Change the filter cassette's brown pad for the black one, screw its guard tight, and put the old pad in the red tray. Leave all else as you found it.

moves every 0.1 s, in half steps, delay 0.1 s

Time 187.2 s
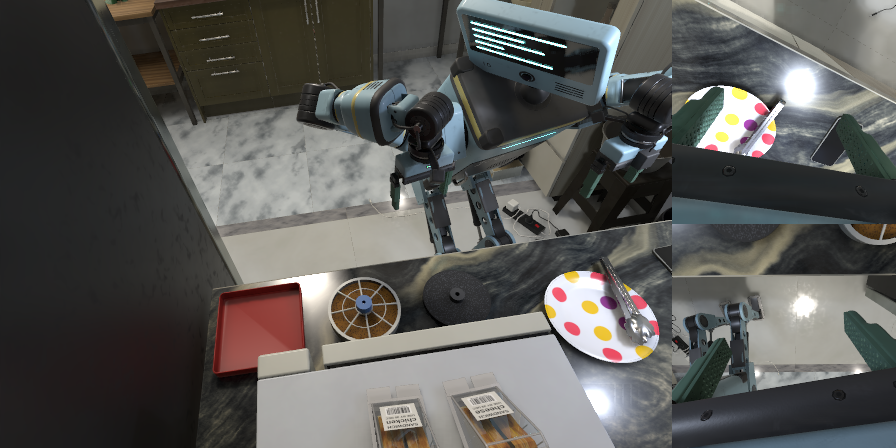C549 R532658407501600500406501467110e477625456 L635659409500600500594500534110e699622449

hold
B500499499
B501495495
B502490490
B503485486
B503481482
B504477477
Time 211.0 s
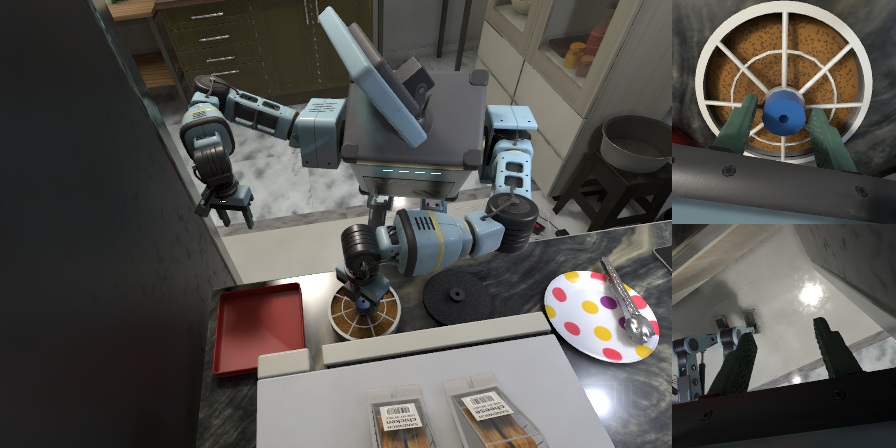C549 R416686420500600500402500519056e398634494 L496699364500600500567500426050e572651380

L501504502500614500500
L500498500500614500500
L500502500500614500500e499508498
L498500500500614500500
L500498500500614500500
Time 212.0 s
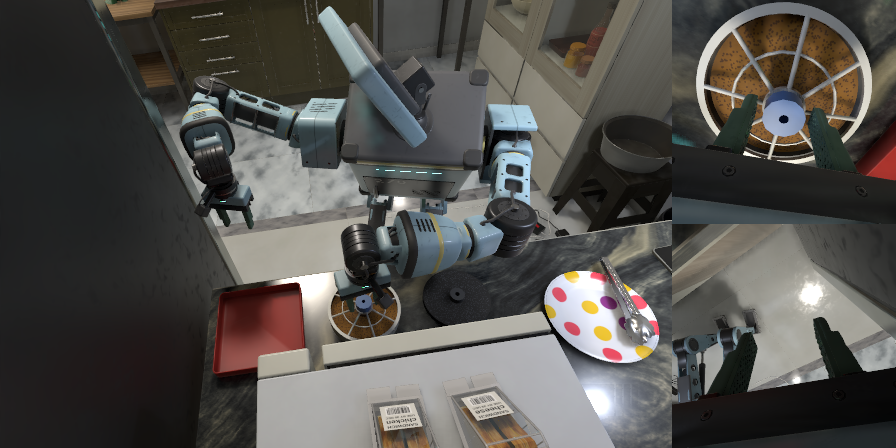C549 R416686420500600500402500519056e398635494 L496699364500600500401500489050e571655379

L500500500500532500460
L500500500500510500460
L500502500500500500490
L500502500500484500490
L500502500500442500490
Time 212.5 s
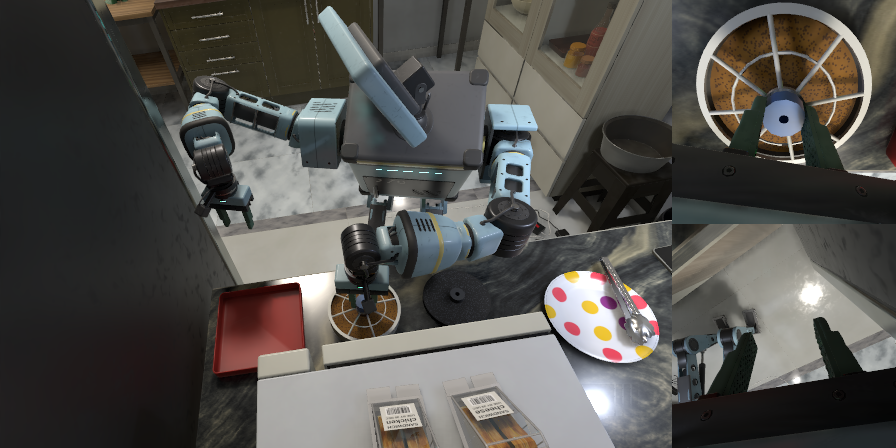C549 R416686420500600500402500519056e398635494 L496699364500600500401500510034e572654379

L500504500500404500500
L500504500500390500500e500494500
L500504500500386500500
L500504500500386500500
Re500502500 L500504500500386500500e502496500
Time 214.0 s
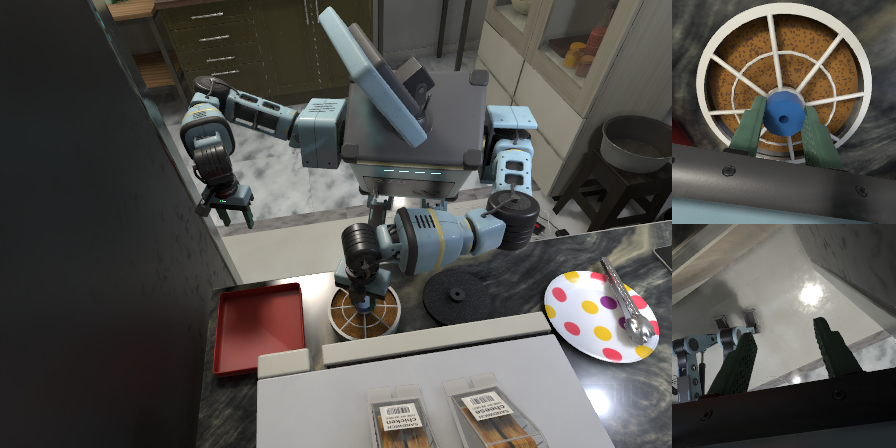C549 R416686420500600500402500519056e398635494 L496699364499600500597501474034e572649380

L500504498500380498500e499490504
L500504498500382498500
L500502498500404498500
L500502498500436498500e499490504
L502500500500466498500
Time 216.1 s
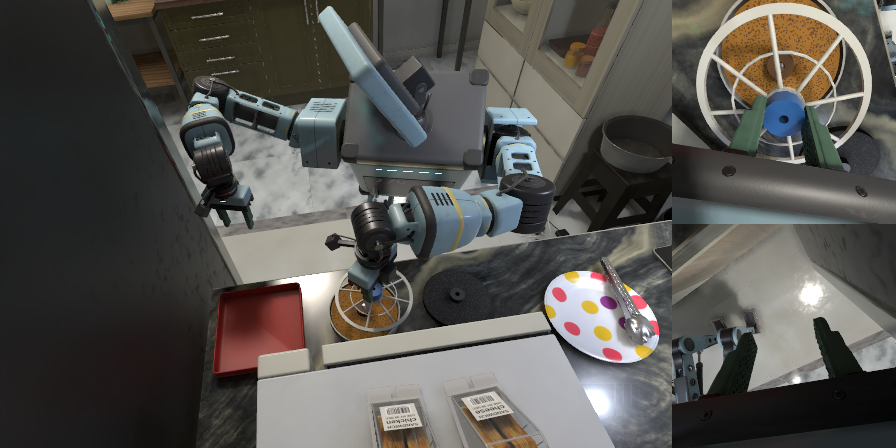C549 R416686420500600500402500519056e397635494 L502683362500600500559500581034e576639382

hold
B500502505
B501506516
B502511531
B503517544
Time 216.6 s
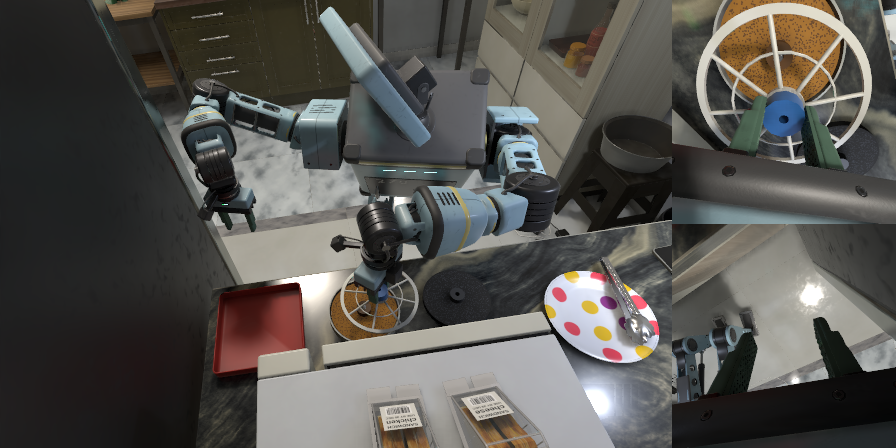C549 R422686413500600500401500515056e400635486 L510683360500600500555500584034e584639383

B503522556
B503525565
B503526570
B503527572
B503527572
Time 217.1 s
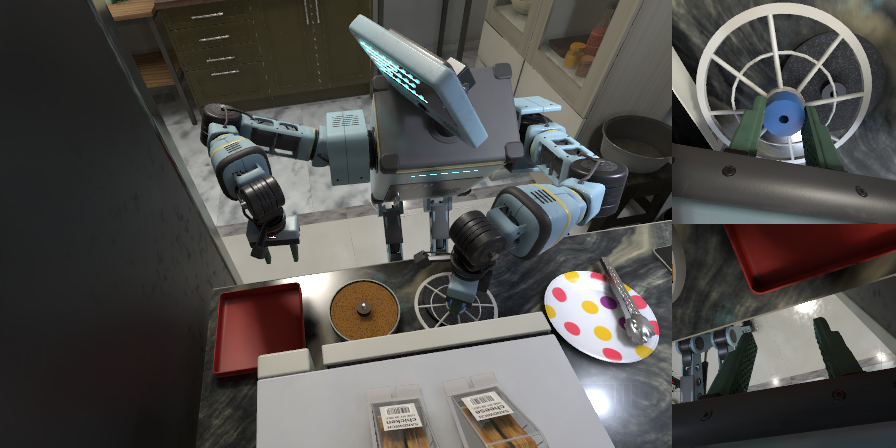C549 R452686386500600500400500493056e413635457 L550683353500600500536500593034e613639390

B503526569
B503523562
B503519553
B502515541
B501510527
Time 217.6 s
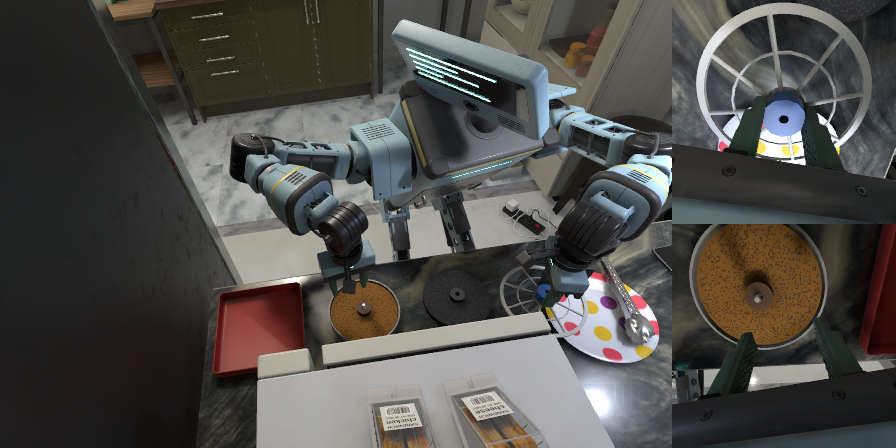C549 R494686365500600500405500469056e441635421 L596683357499600500512500599034e652639410

B500504512
hold
hold
hold
hold
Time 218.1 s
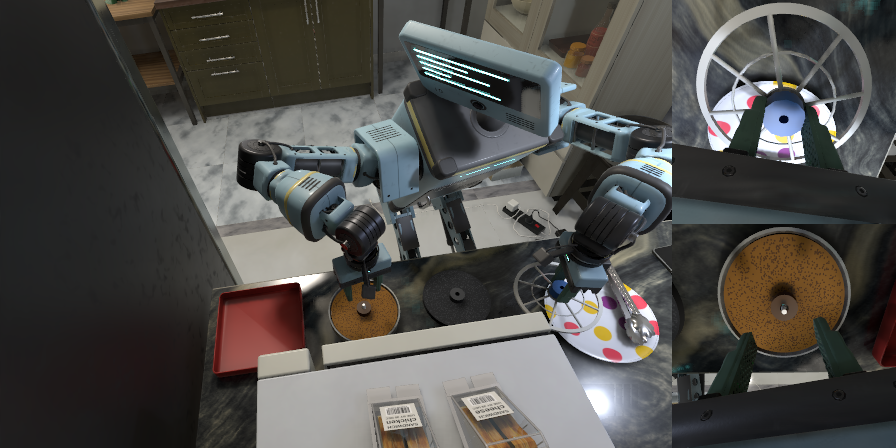C549 R496686364500600500406500467056e443635418 L599683358500600500510500600034e654639412

hold
hold
hold
R500516497
R499536496
R497560497
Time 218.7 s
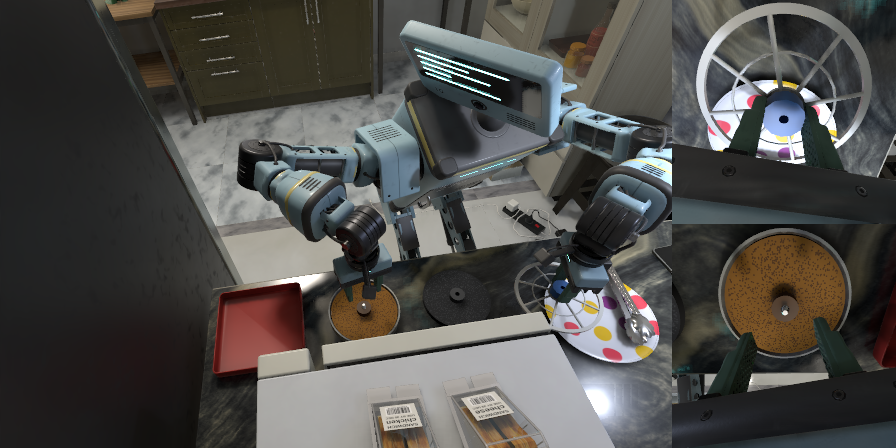C549 R497687363500600500406500467056e443636418 L600683358500600500510500600034e654639412

R497572497
R499562499
R500542500
R501522501
R500510500
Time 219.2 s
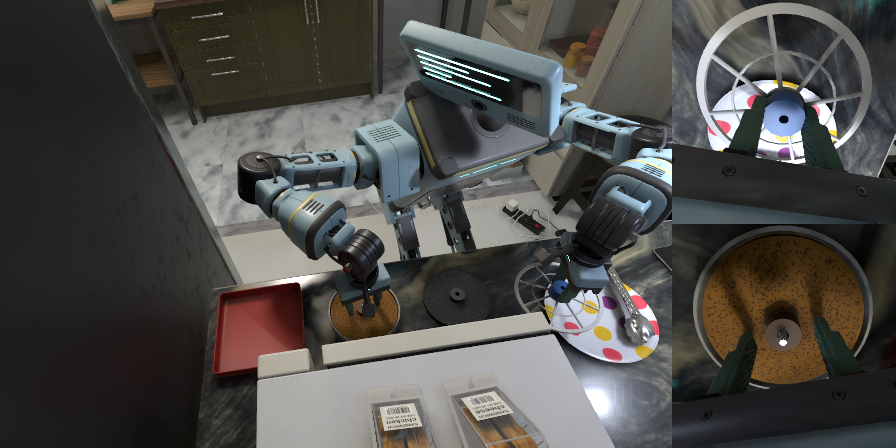C549 R496703363500600500406500467056e441643416 L600683358500600500510500600034e654639412

R500504500
hold
R500500500500500500471
hold
hold
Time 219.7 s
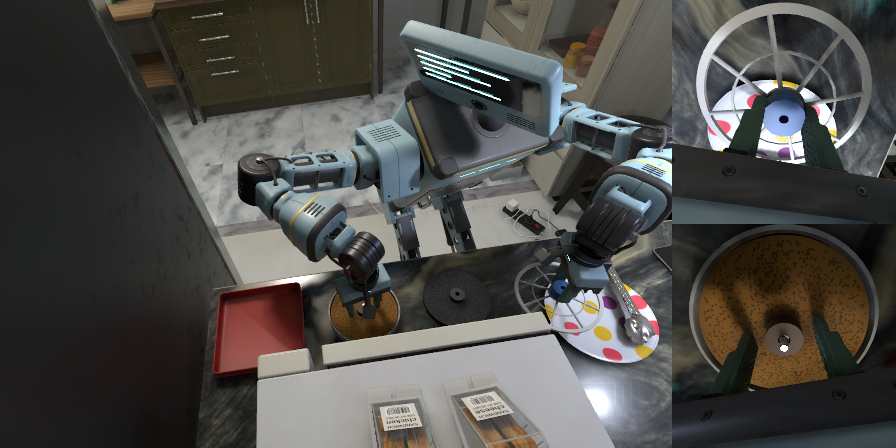C549 R497704363500600500406500467041e441644416 L600683358500600500510500600034e654639412

hold
R500498500
R500488500500500500492
R500474500
R500458500
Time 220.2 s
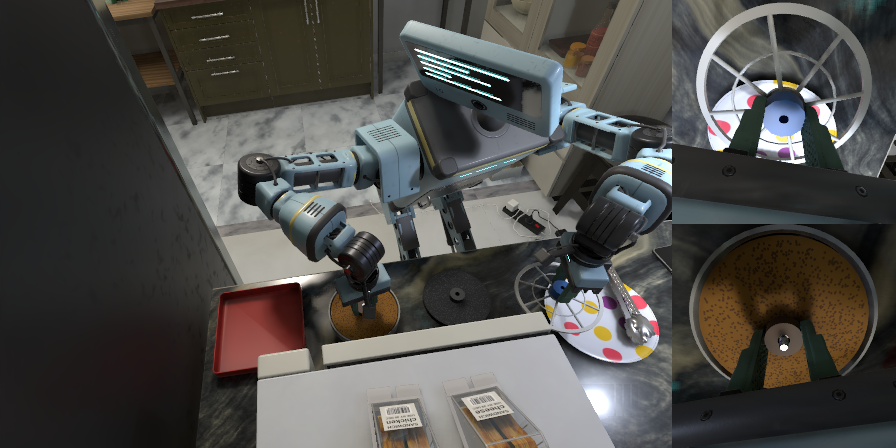C549 R496703363500600500406500467033e441643416 L600683358500600500510500600034e654639412

R501446499
R500448500
R500460500
R500476500
hold
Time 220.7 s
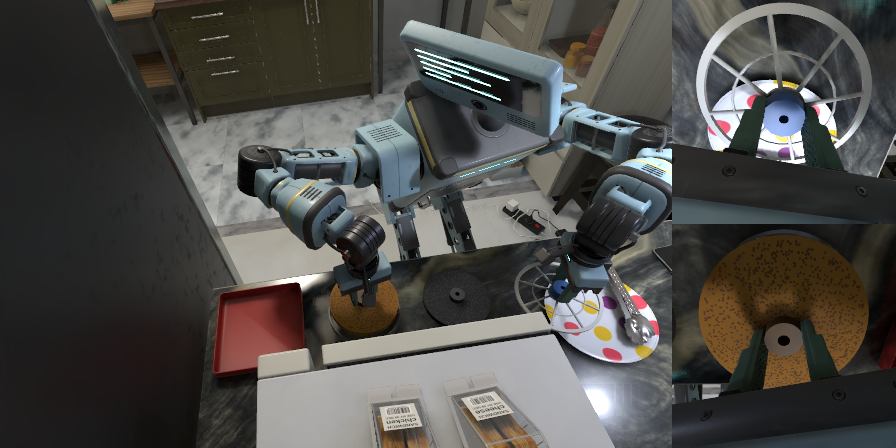C549 R497690363500600500406500467033e442637417 L600683358500600500510500600034e654639412

hold
hold
R486500497
R466500495
R441498492e482518530
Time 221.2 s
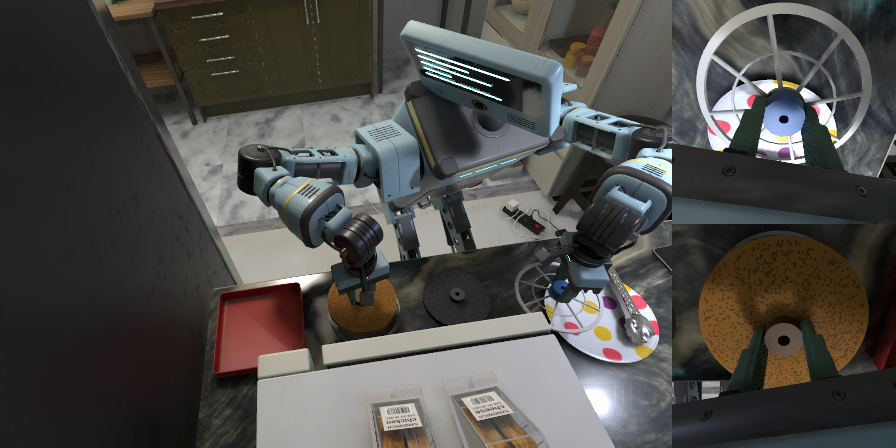C549 R493690362500600500406500467033e441640419 L600683358500600500510500600034e654639412

R416498491e485502544
R402498488e489486551
R398498489
R397498488
R398498487
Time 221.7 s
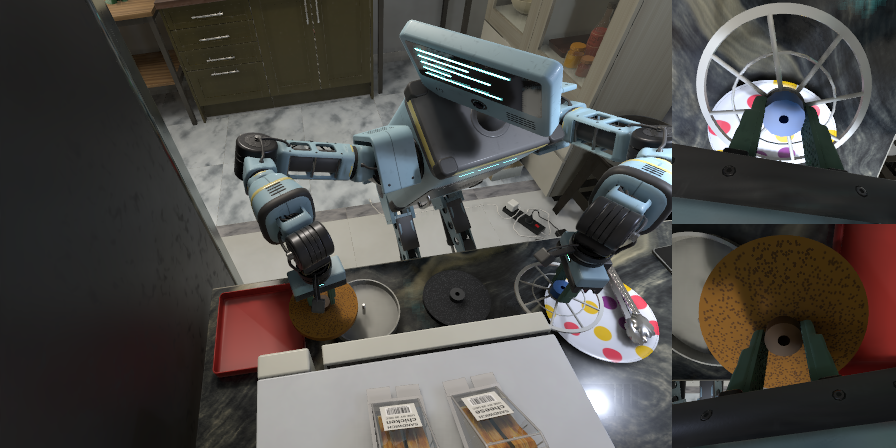C549 R471690360501600500406501467033e438638428 L600683358500600500510500600034e654639412

R405498488
R418498489
R442498493
R465498496
R483498497
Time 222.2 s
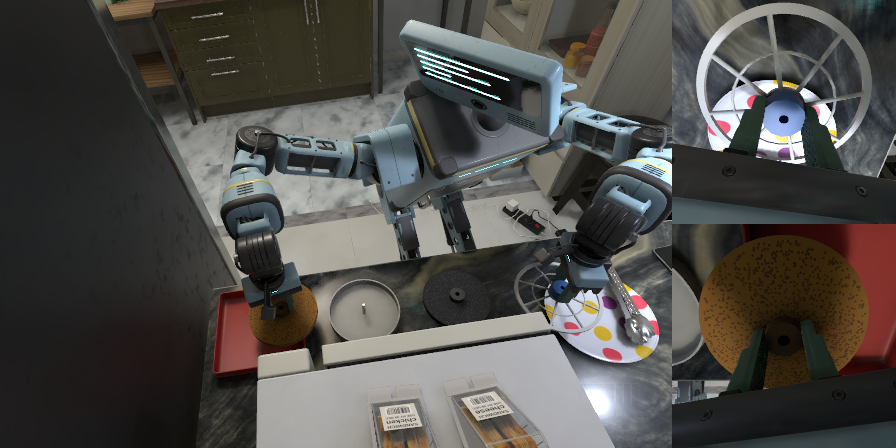C549 R449690357501600500406501467033e438637433 L600683358500600500510500600034e654639412

hold
hold
hold
R487502499
R473508496
R452516492
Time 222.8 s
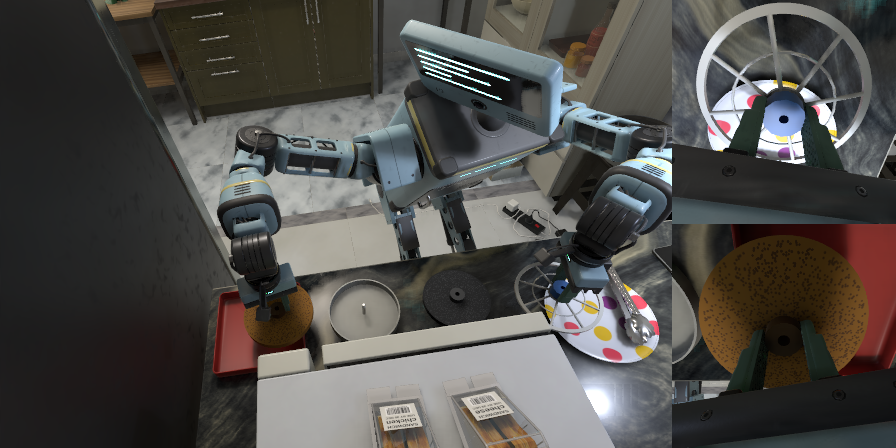C549 R447690357500600500406500467033e438637433 L600683358500600500510500600034e654639412

R439526491
R450544493
R472554497
R490546499
R499530499
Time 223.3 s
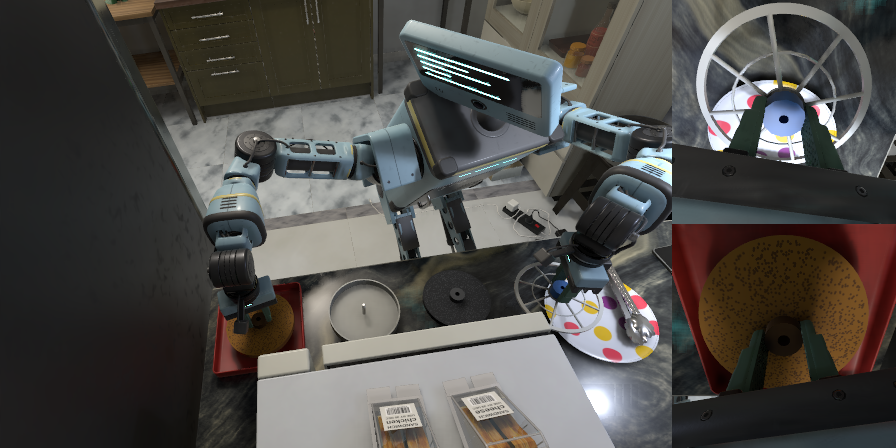C549 R435701355501600500406501467033e437641432 L600683358500600500510500600034e654639412

R500516500
R500510500500500500523
hold
hold
hold
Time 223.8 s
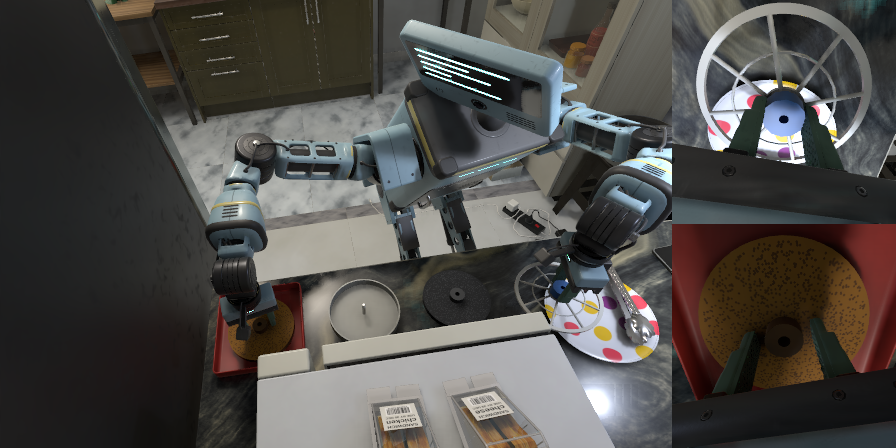C549 R435705355500600500406500467056e437641431 L600683358500600500510500600034e654639412

hold
hold
R500482500
R504460501
R524442504
R550436507
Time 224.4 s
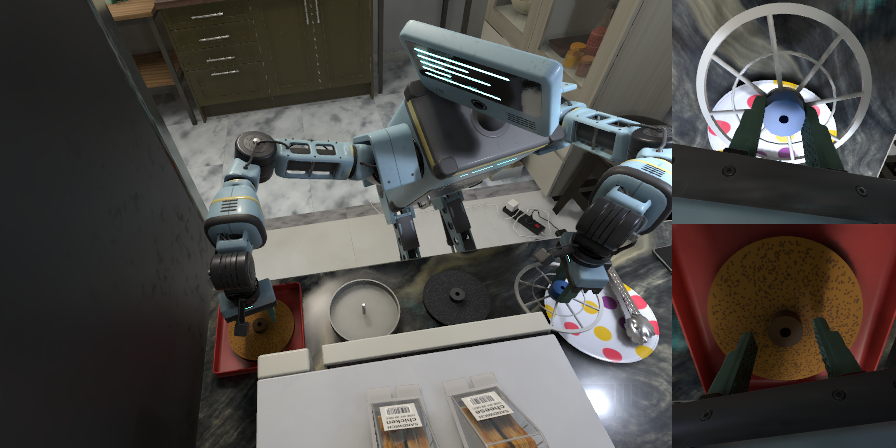C549 R437697355500600500406500467056e437640432 L600683358500600500510500600034e654639412

R578456509
R599484513
R610498516
R612500515
R613502513
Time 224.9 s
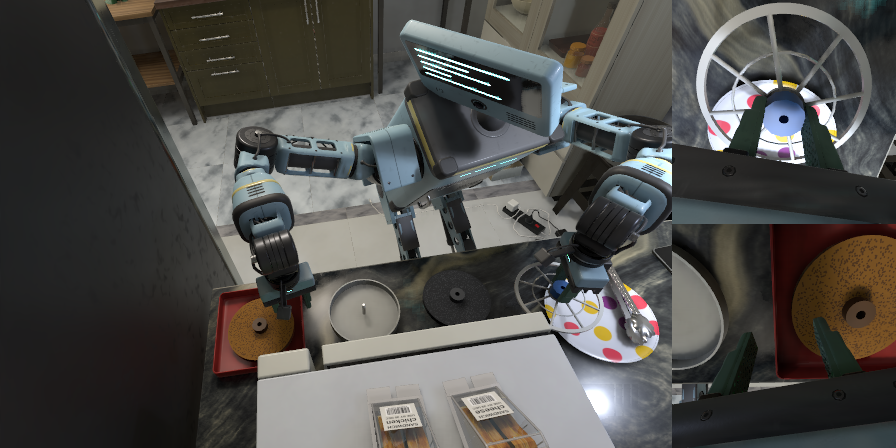C549 R460691358500600500406500467056e438637432 L600683358500600500510500600034e654639412

R613504513
R609502515
R605502513
R593502511
R582502511e518494456
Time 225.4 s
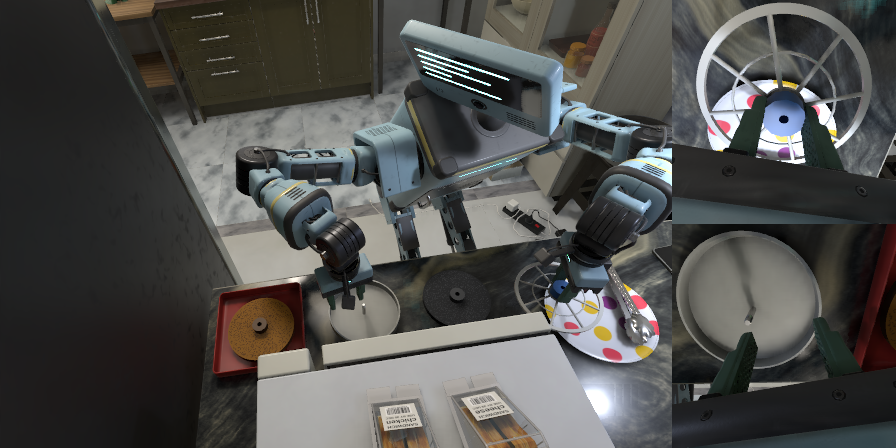C549 R489692362499600500406499467056e439642421 L600683358500600500510500600034e654639412

R576502511e529454467
R588500511e545424466
R603500512
R612502515
R615502515
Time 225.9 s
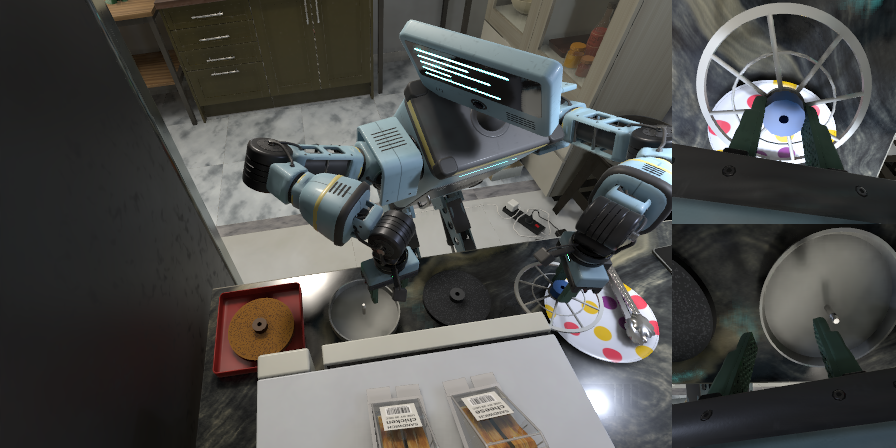C549 R514692365499600500405499467056e450629410 L600683358500600500510500600034e654639412

R613502513
R612502515
R608502513e585472451
R598500512e566502444
R576500508e545516452
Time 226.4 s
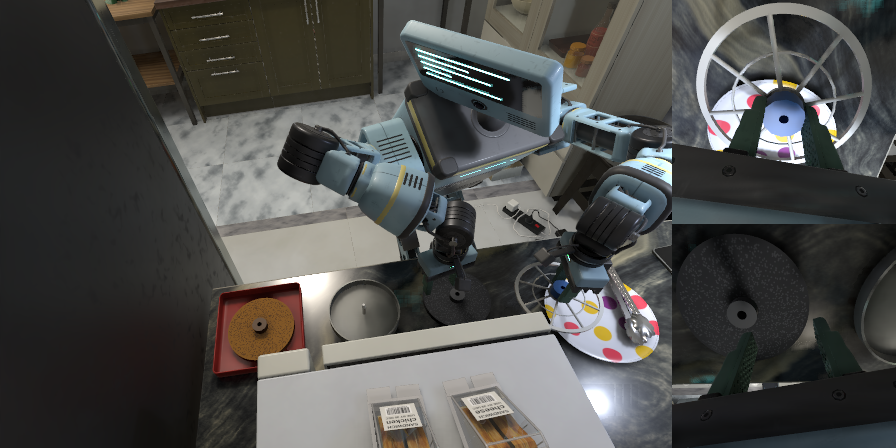C549 R543692369499600500406499467056e474613397 L600684358500600500510500600034e654639412

R551500502500500497500e529516464
R524500501e513512482
R508498500
R501500499501500499500
hold
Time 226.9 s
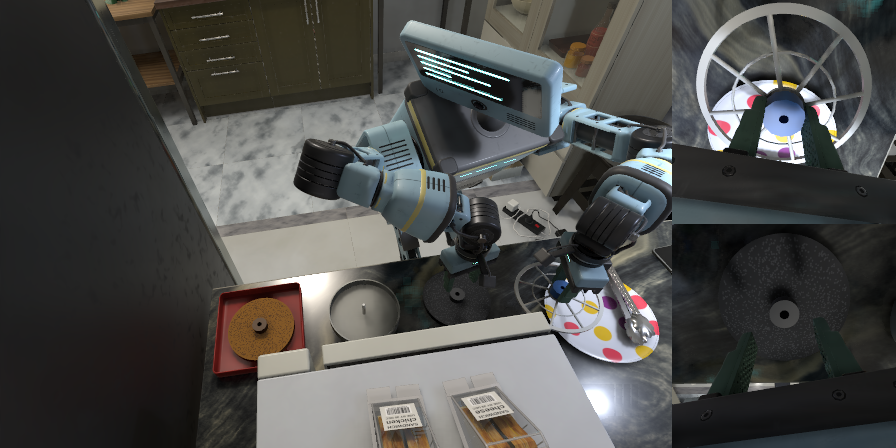C549 R553692370500600500406500467056e482616389 L600683358500600500510500600034e654639412

R500502500
R499522499e497520486
R499548496e497536472
R500558494e504532473
R500550497
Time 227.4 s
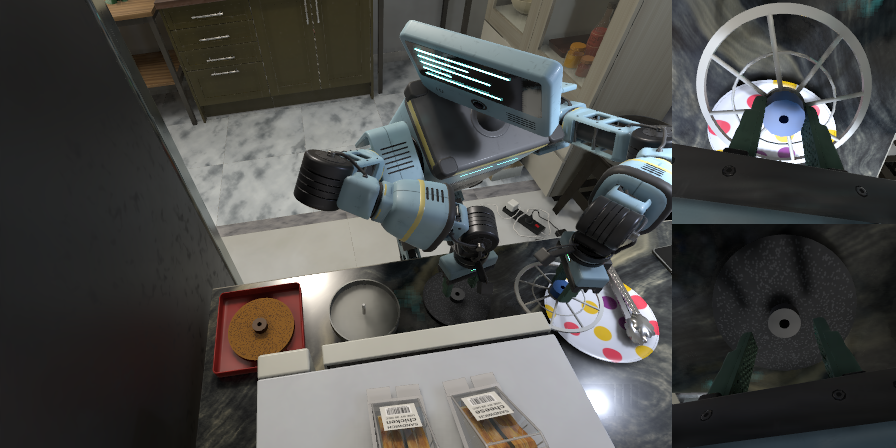C549 R553699369500600500405500467056e481620386 L600683358500600500510500600034e654639412

R499530501
R500514503
hold
hold
R499500499500500500471
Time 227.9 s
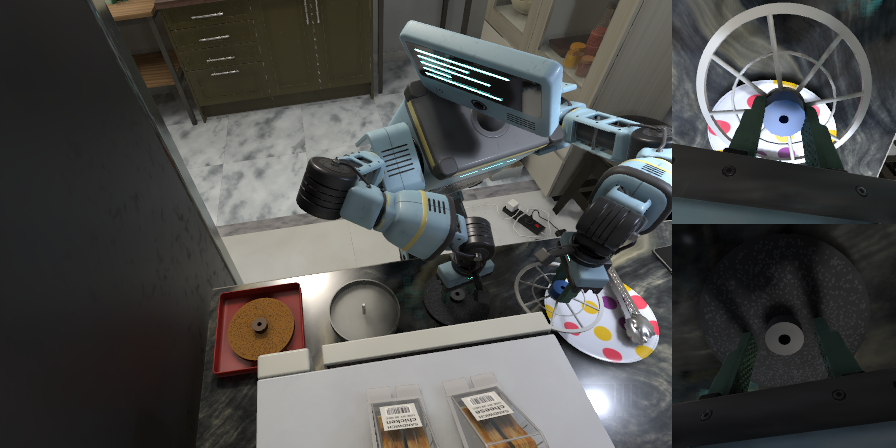C549 R553705369500600500405500467056e483622383 L600683358500600500510500600034e654639412

hold
hold
hold
hold
R501488499
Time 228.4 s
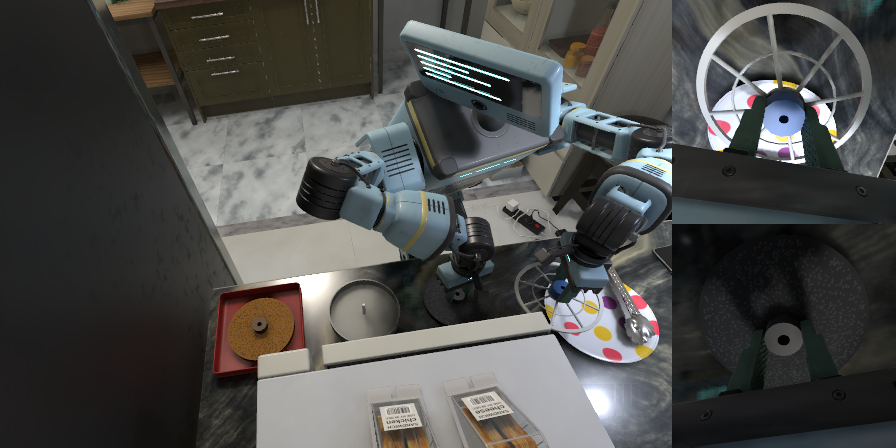C549 R552705369500600500405500467033e482623383 L600683358500600500510500600034e654639412

R501474499500500500492
R500454500
R500438500
R500438500
R500454500
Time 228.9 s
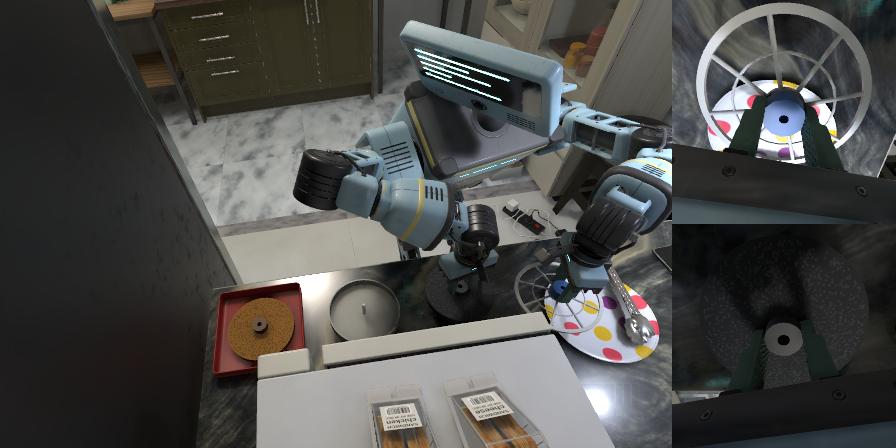C549 R552692369500600500405500467032e480619387 L600683358500600500510500600034e654639412

R501474499
hold
hold
hold
R484500499
R467500496
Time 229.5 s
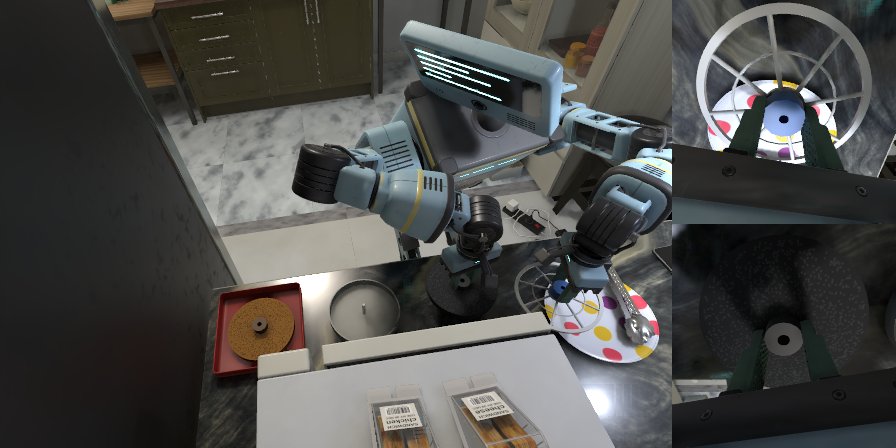C549 R552689369500600500406500467032e479618388 L600683358500600500510500600034e654639412

R442498493
R419498491
R404498489e413552535
R401498489499500501500e414562539
R400500488
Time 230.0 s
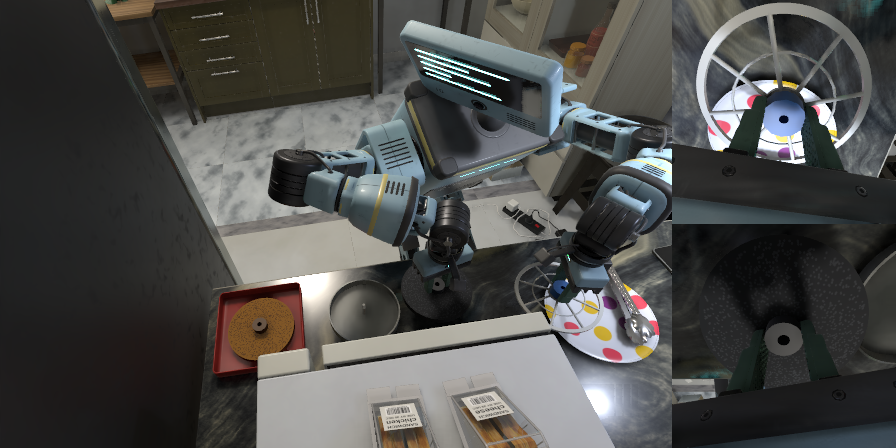C549 R533689367501600501406501467032e459629396 L600683358500600500510500600034e654639412

R397500488
R397498488
R400498488
R408498488
R421502489
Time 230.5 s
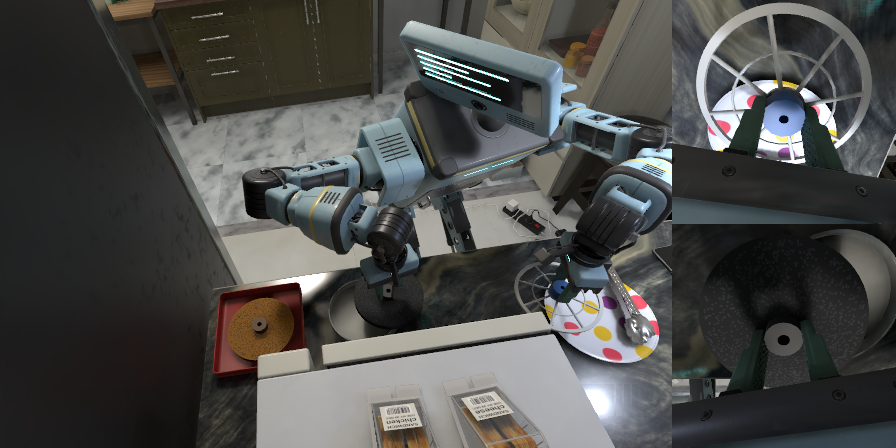C549 R505689364501600500406501467032e443651408 L600683358500600500510500600034e654639412

R450512493499498501500
R479518496
R494516500
R500510500
R500510500
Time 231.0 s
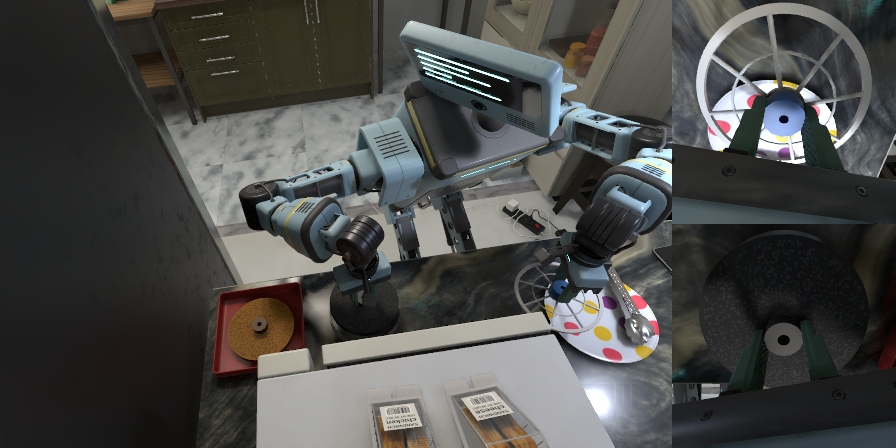C549 R497693363500600500406500466032e440660411 L600683358500600500510500600034e654639412

R499512499
hold
hold
hold
R501516501
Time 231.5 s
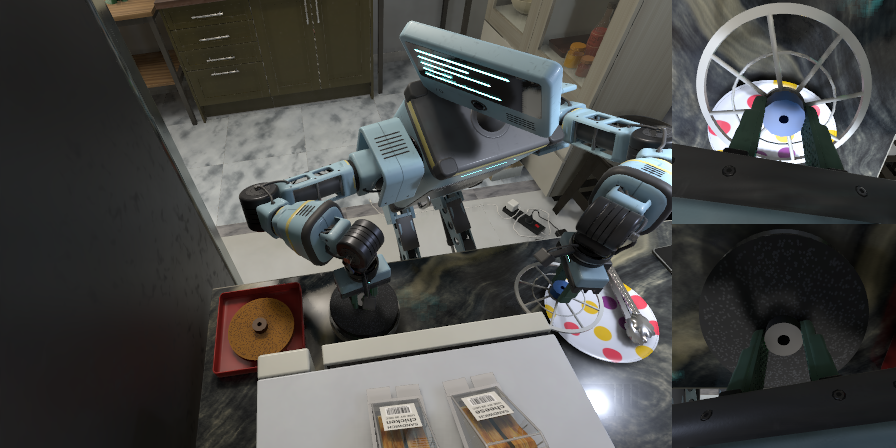C549 R496695363500600500406500466032e440661411 L600683358500600500510500600034e654639412

R501534501
R499538501
R500534500
R500524500
R500516500500500500524
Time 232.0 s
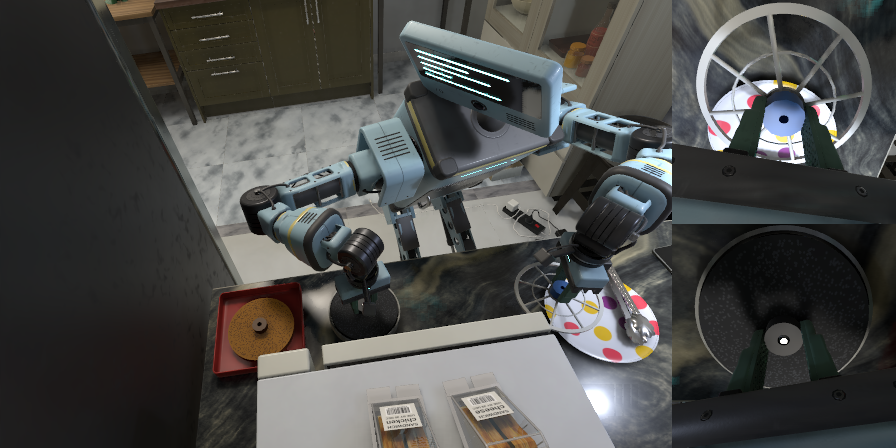C549 R497702363500600500406500466032e439665412 L600683358500600500510500600034e654639412

hold
hold
hold
hold
hold
R500484500
